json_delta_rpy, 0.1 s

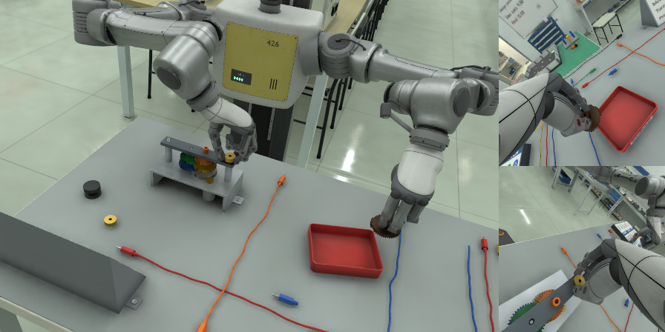R 596 64 123, 0 -1 -100, -35 94 -1, 16, tips 16 34 134, 27 66 136, 6 66 135, -11 44 65. L 673 403 128, 0 0 -100, -100 10 0, 9, tips 16 -36 134, 26 -63 136, 7 -61 136, -11 -46 63. Camera 1286 244 648, -78 -15 -61, -27 96 11

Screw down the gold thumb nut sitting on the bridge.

{"right": {"position": {"x": 0.2, "y": -0.6, "z": 0.0}, "rotation": {"roll": -0.1, "pitch": 0.0, "yaw": -10.5}, "grip": 0.00, "thumb": {"thumb_x": 0.1, "thumb_y": 1.4, "thumb_z": -0.2}, "index": {"index_x": 0.2, "index_y": -1.7, "index_z": 0.0}, "ring": {"ring_x": 0.0, "ring_y": 0.0, "ring_z": -1.0}}, "left": {"position": {"x": 0.2, "y": -0.3, "z": 0.0}, "grip": 0.00}}
